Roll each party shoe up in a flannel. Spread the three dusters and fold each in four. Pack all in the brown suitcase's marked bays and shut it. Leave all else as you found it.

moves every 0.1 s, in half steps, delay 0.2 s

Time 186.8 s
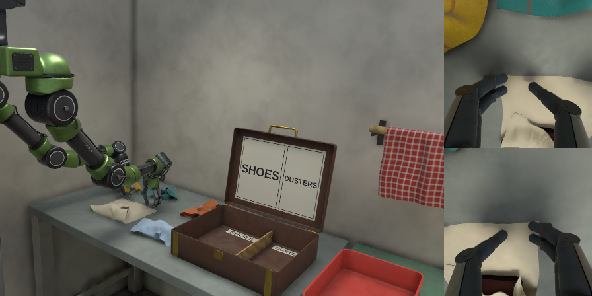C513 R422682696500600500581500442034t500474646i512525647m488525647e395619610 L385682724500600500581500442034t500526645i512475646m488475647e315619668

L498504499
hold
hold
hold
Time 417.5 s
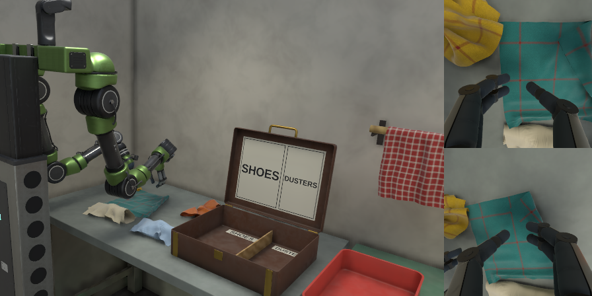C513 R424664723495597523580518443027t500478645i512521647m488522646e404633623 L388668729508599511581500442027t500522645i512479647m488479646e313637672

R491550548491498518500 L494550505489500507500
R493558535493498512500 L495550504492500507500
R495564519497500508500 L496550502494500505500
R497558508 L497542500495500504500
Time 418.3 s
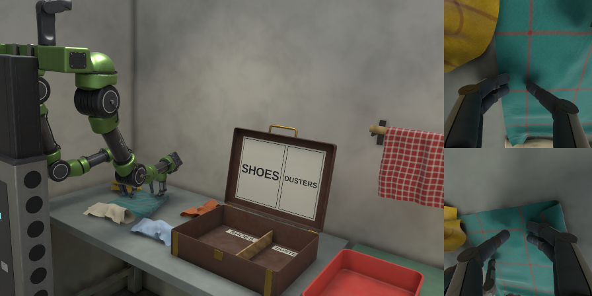C513 R421682735480597514578525443027t500478645i512521647m488522646e410626638 L386684731501600500581500442027t500522645i512479647m488479646e315636676

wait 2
L498500499
L498504499
L498506499
L500508497
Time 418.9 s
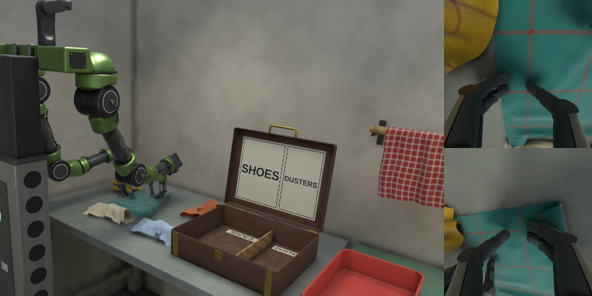C513 R421683735480597514578525443027t500478645i512521647m488522646e411625638 L386685731500600500581500442027t500522645i512479647m488479646e316636676

L500510497
hold
L500508497i500500501m500500501
L498506499
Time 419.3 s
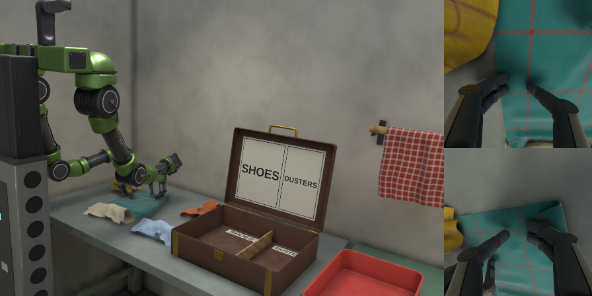C513 R421683735480597514578525443027t500478645i512521647m488522646e411625638 L386685731500600501581500442026t500522645i512479646m488479646e316636676

hold
hold
L500506497
Lm500499501
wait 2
Lm500499501
R498500499
R498502499
hold
R500502500 Lm500498501
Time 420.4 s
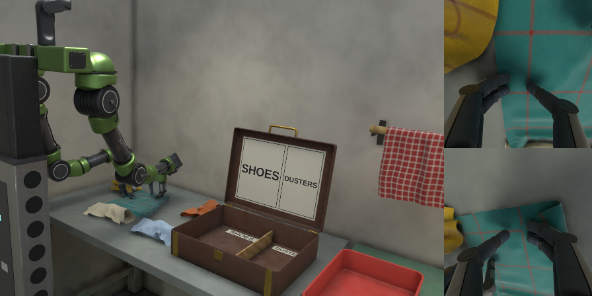C513 R421683735480597514578525443027t500478645i512521647m488522646e411625638 L386685731500600501581501442026t500522645i512479647m488479646e316636676

R500502500
R500502500
R498502499
hold
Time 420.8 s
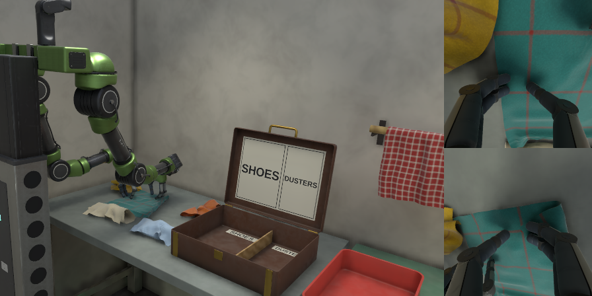C513 R421683735480597514578525443027t500478645i512521647m488522646e411625638 L386685731500600501581501442026t500522645i512479647m488479646e316636676

hold
R504500498
R510502497 Li500499500
R518502496
R522502494
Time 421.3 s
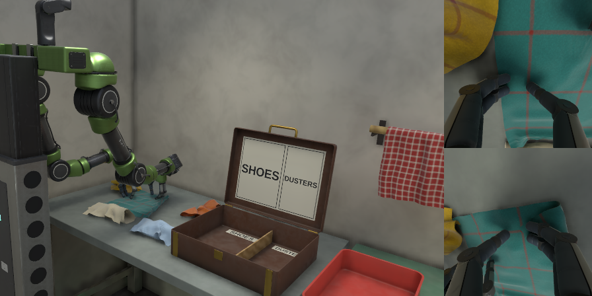C513 R421684735480597514579525443026t500478645i512521647m488521646e411625638 L386685731500600501581501442026t500522645i512479647m488479646e316636676

R522502494 Li500499501
R522504494 Lm500498502
R522504494
R523504493i500503501m500502501
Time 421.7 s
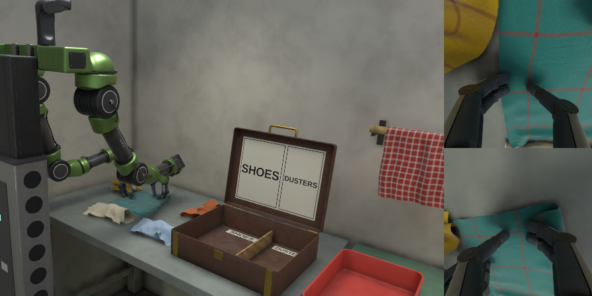C513 R425684734480597514578525443025t500478645i512519646m488520646e412625639 L386685731500600501581501442026t500522645i512479646m488479646e316636676

R523506493
R523506493i500505502m500504502
R523506493m500505502
R523506493i500507502
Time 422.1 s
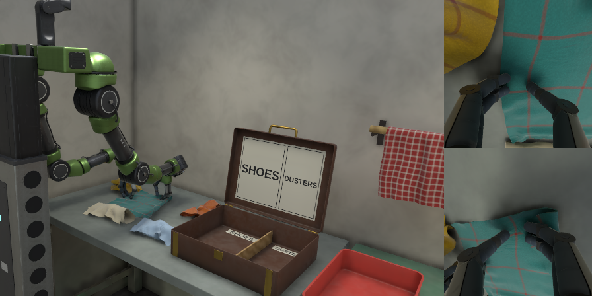C513 R429684733480597514578525443023t500478645i512518645m488518645e414624639 L386685731500600501581501442026t500522645i512479647m488479647e316636676

R521506493i500508502m500507502 Li500498500m500497501
Ri500509503m500508503
Ri500510503m500509503
Ri500510503m500510503
